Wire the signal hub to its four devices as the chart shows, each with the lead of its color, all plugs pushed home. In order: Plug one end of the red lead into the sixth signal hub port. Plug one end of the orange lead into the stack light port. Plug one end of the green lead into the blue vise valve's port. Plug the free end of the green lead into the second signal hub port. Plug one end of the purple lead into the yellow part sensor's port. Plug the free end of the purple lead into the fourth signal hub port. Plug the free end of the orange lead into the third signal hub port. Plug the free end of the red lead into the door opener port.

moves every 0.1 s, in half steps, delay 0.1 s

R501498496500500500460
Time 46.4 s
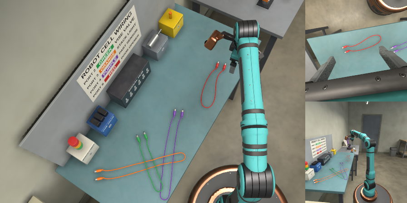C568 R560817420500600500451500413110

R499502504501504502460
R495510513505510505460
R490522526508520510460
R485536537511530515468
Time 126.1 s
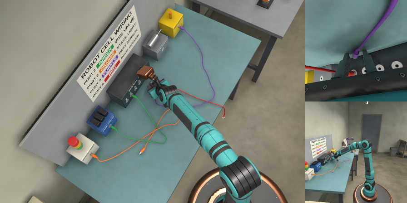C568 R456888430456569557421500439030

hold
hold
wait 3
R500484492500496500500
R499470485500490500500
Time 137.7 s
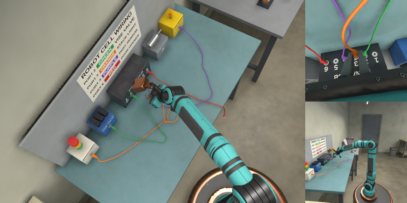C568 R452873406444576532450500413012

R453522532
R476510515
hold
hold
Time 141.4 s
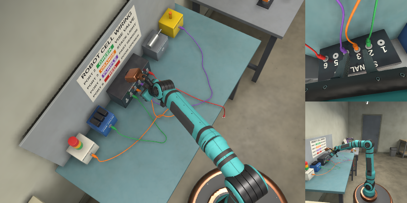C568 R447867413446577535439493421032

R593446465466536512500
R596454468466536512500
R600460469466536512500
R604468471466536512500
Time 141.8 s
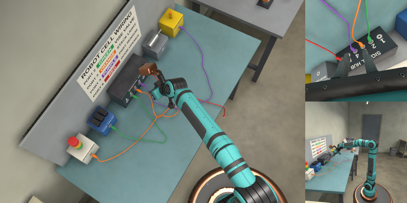C568 R459860408447579531427477435032

R605472474468536513500
R605478476468536513500
R605482476466536512500
R606488478466536512500
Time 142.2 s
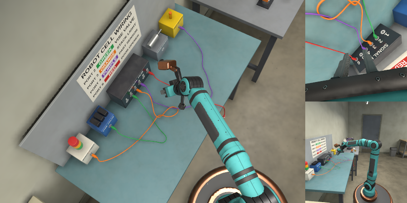C568 R478855404447580527418459460032

R608492479466536512500
R608496479466536512500
R608498479466536512500
R610500479466536512500
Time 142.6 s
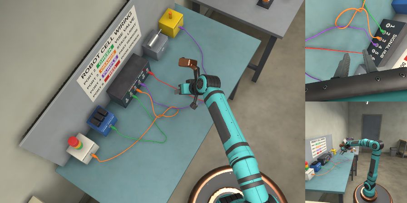C568 R495854401446581522416448486032

R610504479466536512500
R612506480466536512500
R612510478466536512500
R612512478466536512500
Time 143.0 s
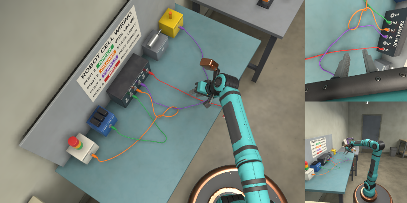C568 R511854398444581518419442510032

R613514476467536510500
R613516476467536510500
R613518474466536512500
R609526475466536512500
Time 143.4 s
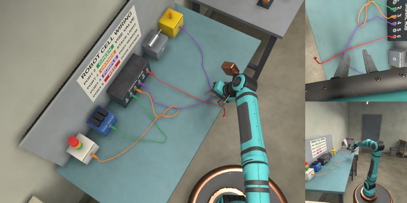C568 R531857395441580514430441540032

R607532474466536512500
R603538475466536512500
R598544476466536512500
R591554479466536512500
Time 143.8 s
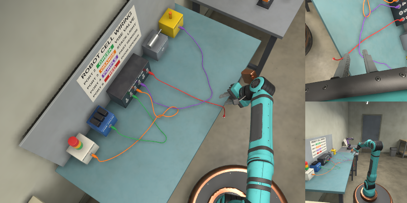C568 R548862391438577512445446564032

R583564481466536512500
R576574483466536512500
R568584483466534512500
R559592485466534512500
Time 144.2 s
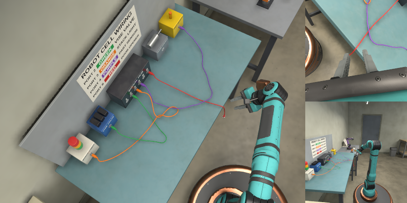C568 R561873389434575510464457582032

R550598487466536512500
R539602491466536512500
R529604491466536512500
R516606494466536512500
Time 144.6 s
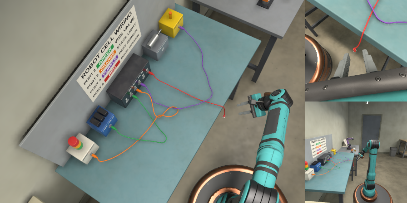C568 R569888387431572510484472595032

R505606495466536512500
R497606497466536512500
R488604499466534512500
R484598498473528510500
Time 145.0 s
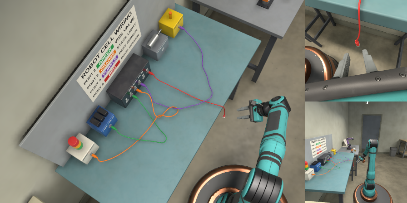C568 R570906387428568511505490599032

R482586500
R484564498
R490538498
hold
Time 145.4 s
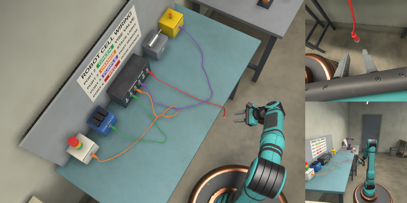C568 R567919387426567511515500599032

hold
hold
hold
R491498502504500499500
R483498504511500498500
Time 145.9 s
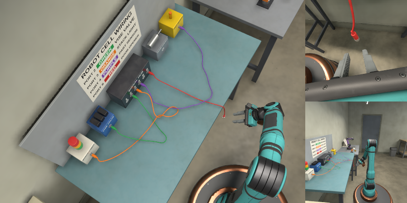C568 R567921387427567511515500599032

R471500509519500498500
R462500512525500498500
R460500513525500500500
R464500512521500499500
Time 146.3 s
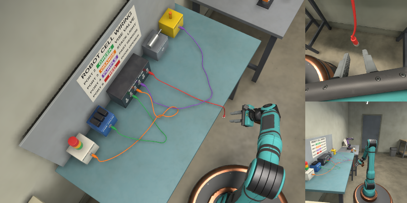C568 R562921389427566518515490598032

R465500508
R464498506
R470498505
R479496503
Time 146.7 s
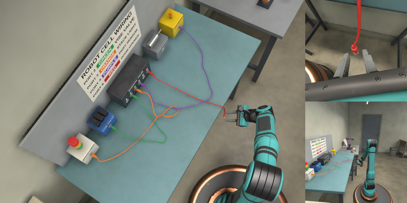C568 R556921390427565522515483597032

hold
R494496499
hold
R499498498500502500468
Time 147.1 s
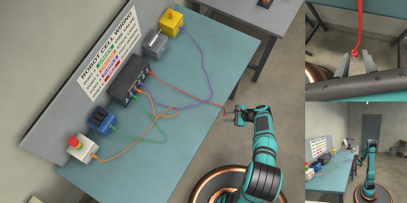C568 R554921391427565522515483597032

hold
R500498498
hold
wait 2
R505476497
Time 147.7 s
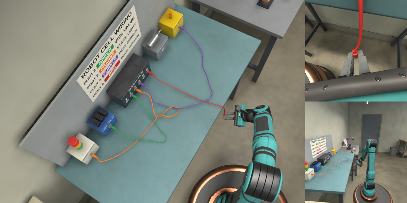C568 R554921391428565523516483597012

R511452497502498500500
R518424494509490496500
R520406494516482492500
R519400496523474489500
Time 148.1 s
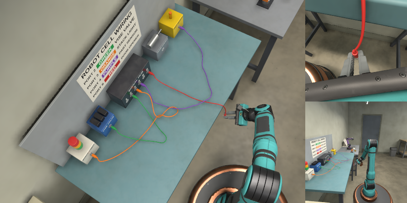C568 R555916391428565523514482597012

R517396498530470487500
R514398501532466485500
R511398507535466484500
R506398510533464483500
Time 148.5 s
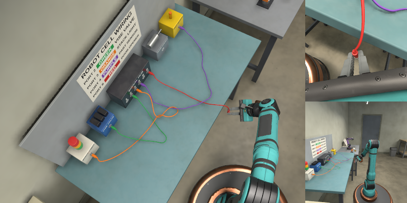C568 R558900391429567521498467594012

R501398515533464483500
R495398521535464484500
R488400526534464486500
R479404534534466486500
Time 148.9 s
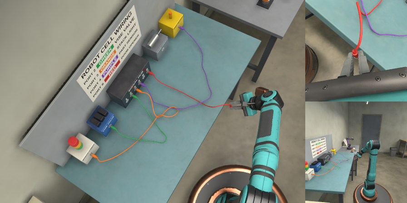C568 R558884393431570520475452584012

R474408539532466485500
R466414545535466484500
R461420550535464484500
R455432557535464484500
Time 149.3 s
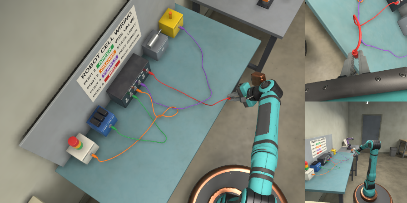C568 R555871398433572520458442570012

R450442562534464486500
R445454567534466486500
R440466570534466486500
R438476571535466484500
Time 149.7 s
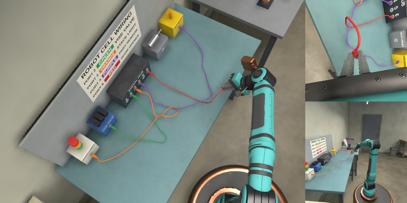C568 R547860409436574521438435544012

R435486575535466484500
R435494575534466486500
R432500576534464486500
R433506574534464486500
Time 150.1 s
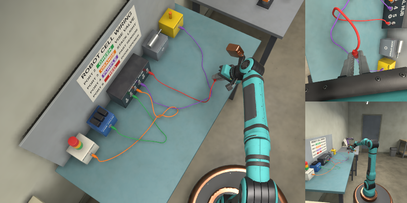C568 R536857421439576523426435518012

R433510574535464484500
R433514572535466484500
R433516572535466484500
R434520570534466486500
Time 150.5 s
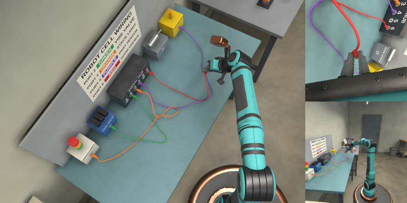C568 R525859434441577525420441490012

R434520569534466486500
R433524564535466484500
R434524562535466484500
R434528560535464484500
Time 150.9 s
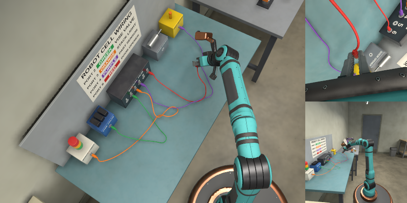C568 R514863445443577528419453465012

R434532560535464484500
R432534560535464484500
R431536557533466483500
R429534555532466485500
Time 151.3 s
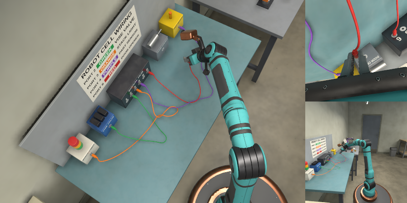C568 R503868455444577531425469441012

R430534553534466486500
R428532551534466486500
R428528551532466485500
R433522548523476489500
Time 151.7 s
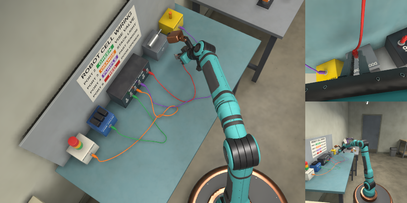C568 R492874464444575535436488424012

R441518541514484493500
R460510528
R478504513
R493498502502500500500
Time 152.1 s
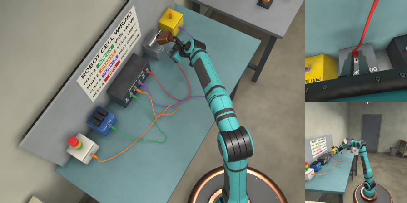C568 R482878471444575536445499416012

hold
hold
hold
R499496506500498500500
R497494514
